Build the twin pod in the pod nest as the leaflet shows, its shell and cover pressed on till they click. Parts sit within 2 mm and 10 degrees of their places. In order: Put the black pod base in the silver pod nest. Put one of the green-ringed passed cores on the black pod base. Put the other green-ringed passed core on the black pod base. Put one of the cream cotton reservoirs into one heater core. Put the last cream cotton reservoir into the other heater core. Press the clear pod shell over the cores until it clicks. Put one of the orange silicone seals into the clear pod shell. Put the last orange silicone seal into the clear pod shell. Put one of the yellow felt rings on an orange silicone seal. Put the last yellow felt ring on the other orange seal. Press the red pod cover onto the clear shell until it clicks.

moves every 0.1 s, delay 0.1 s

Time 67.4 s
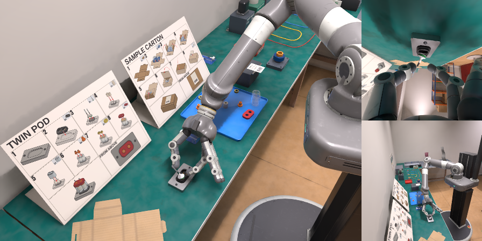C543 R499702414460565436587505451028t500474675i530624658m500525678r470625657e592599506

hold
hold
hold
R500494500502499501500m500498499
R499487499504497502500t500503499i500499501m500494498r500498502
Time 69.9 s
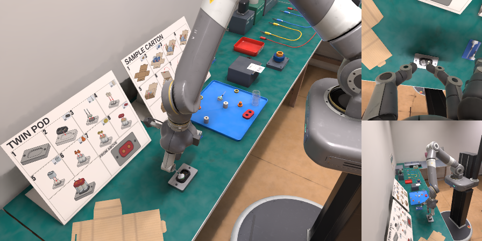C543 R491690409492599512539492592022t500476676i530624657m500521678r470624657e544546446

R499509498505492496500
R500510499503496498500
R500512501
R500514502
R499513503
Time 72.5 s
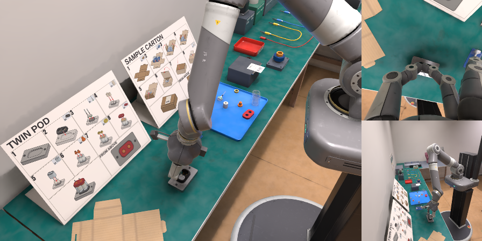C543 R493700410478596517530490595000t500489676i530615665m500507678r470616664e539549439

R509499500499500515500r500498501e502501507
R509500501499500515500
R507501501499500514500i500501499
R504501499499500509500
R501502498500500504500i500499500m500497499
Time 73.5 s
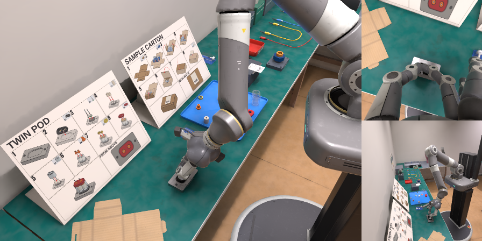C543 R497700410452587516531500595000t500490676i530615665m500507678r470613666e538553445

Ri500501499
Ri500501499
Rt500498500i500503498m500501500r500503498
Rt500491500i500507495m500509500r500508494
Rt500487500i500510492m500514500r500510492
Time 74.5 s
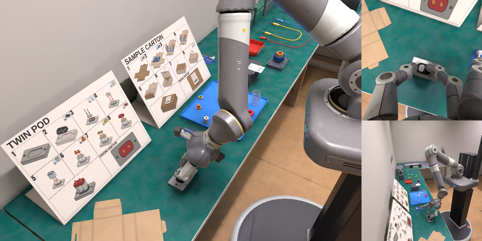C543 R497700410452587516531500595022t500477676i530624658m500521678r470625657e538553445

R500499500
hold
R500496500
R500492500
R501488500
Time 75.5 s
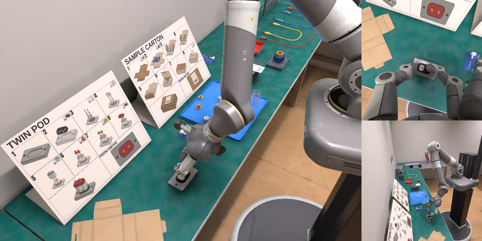C543 R497693410452586516532500595022t500476676i530624657m500522678r470625657e544545442

hold
hold
R501496504499502499500t500496500m500504500
R503492508498504499500
R506491514498506498500
R508493521497509497500
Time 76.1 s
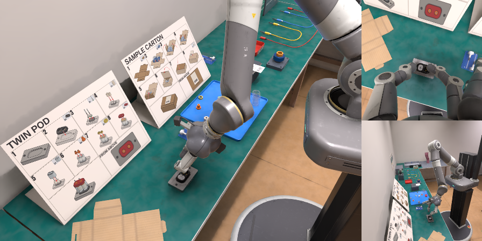C543 R498691412454587516534501594027t500474676i530624657m500524678r470625657e547542442

R510494527496512497500
R512496532496514496500e519489510
R513497535496516496500e518490510
R513498536496517496500e517491506
R513499536497517496500e515492504
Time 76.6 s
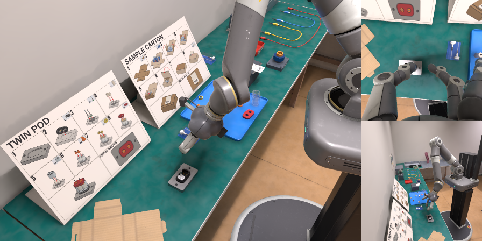C543 R505688430465591520559505581030t500472676i530624657m500525678r470625657e559535447

R513500536497517496500e512493504
R514501536497517496500e510495504
R514501537498517496500e509496505
R514501537499517496500e507498505
R514502536499518496500e505500507
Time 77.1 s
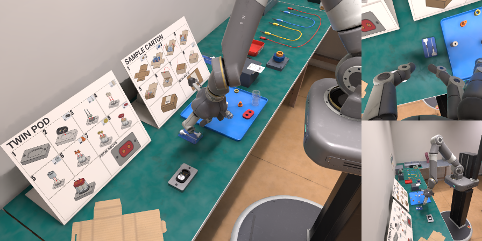C543 R513688450479595524582504557030t500472676i530624657m500525678r470625657e565532450

R514503536499518496500
R514503537500517497500
R514504536501517497500
R514504536501518497500
R513504537502518497500
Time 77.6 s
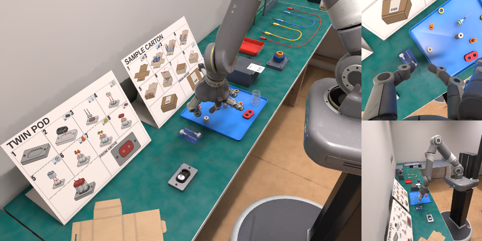C543 R520690468492596527596500529030t500472676i530625657m500525678r470625657e566533454

R514505537502518497500e501509515
R514505536502517497500e501510516
R513505536503517497500e499510514
R513507536504517498500
R513508536504517498500
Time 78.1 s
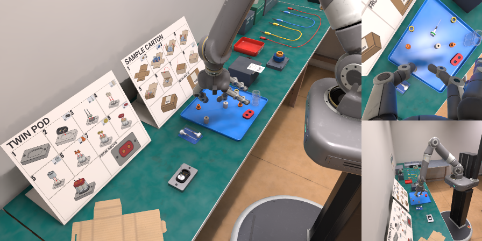C543 R529693491508595531599494491030t500472676i530625657m500525678r470625657e566540463

R513508535504517498500
R513509534504516498500
R512510531504514498500
R510511526504512498500
R508512521504510499500
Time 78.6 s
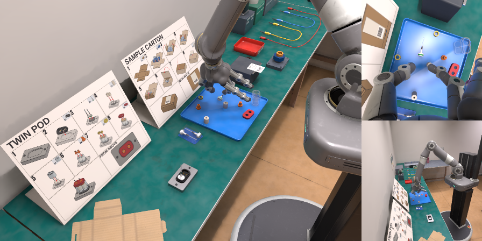C543 R535697508521592533593492464030t500472676i530625657m500525678r470625657e564546469

R506512516504507499500
R503511508502504499500
R501510502501501500500
R500506500
hold
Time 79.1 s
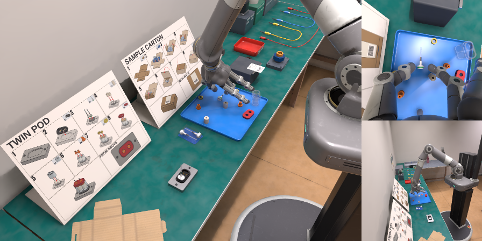C543 R538704515526590534588493452030t500472676i530625657m500525678r470625657e560553472

hold
R500505500500499500500
R500510500500498500500
R500514500500497500500
R500514500e497510505
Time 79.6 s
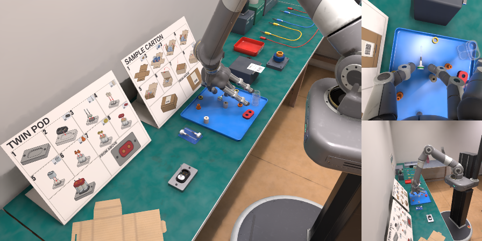C543 R538707515525590534588493454030t500472676i530625657m500525678r470625657e558555473

R501511499
R500507500
R500504500
hold
hold
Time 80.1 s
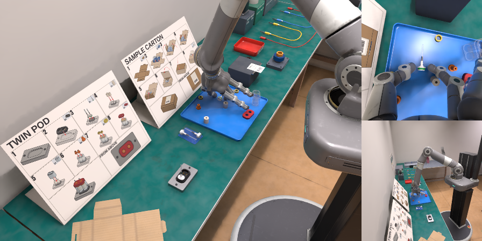C543 R538712515525590535589493456029t500473676i530625657m500525678r470625657e556558474

Rt500504500m500495500
R500501499
Rt500504500
R500501499t500504500m500495500
Rt500504500m500495500
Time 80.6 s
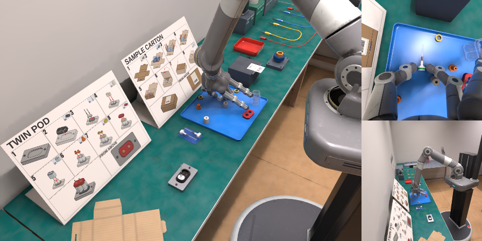C543 R538712515524590535589493456022t500476675i530625657m500521678r470625657e556558474

R500501499t500504500
Rt500504500m500499500
Rt500501500i500499501m500497499r500499501
Rt500503499i500494505m500492497r500496503
Ri500493506r500493506
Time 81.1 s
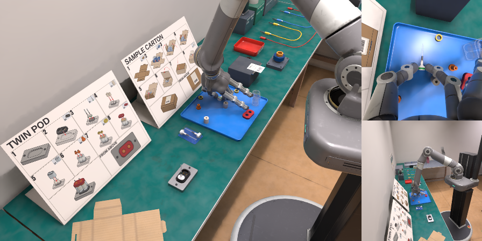C543 R538712515524590535589493456016t500479676i530624657m500518678r470625657e556558474

Rt500504498i500492506m500492497r500493506
Ri500492506m500493498r500492506
Ri500492506r500492506
R500499500i500492505m500494498
R500496500t500504499i500492505r500494504
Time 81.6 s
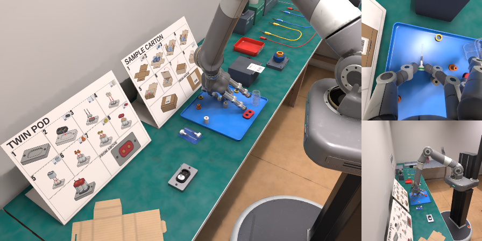C543 R538712515525590535589493456014t500479675i530613666m500516678r470614666e556558474

R500493500i500493504r500495503
R500491500500499500500t500502500m500497499
R499490500500496500500i500501500
R498492499499493500500i500503498r500500499
R497495498499490500500t500503499i500504498r500502499
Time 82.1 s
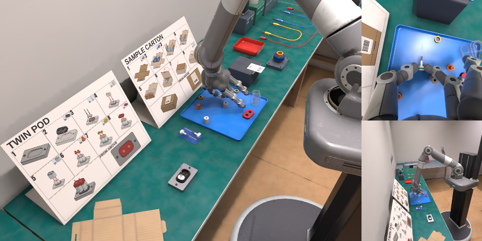C543 R538708515524590536591493458014t500479676i530605671m500516678r470607670e558555473

R495498499500488500500
R495500498500487500500
R495502498500488501500
R497504498501490500500t500504499i500499501m500495499r500499500
R498507499501493500500i500498501m500494498r500498501
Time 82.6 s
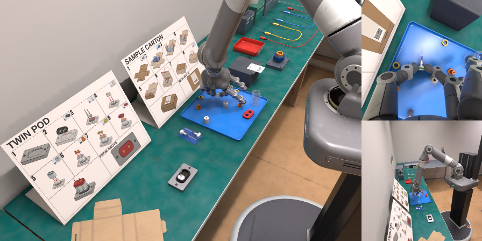C543 R535707514514591540598493481014t500479676i530609669m500516678r470609669e558553471

R498509499t500505498i500497502m500493497r500496502
R500509500t500504499i500497502m500494498r500494504
R500506501500500500500t500502499i500498501m500497499r500496502
R500503500i500501499r500500499
R500502500i500502498r500504498
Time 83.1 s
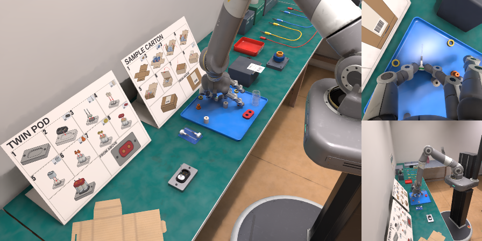C543 R535711514513590541599493485013t500480675i530606671m500516678r470604672e556556472

Ri500503498r500505497
Ri500503498r500504498
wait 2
Rt500501500m500498500
Rt500501500i500499501m500499500r500499501
Rt500498500m500502500
Rt500497500m500503500
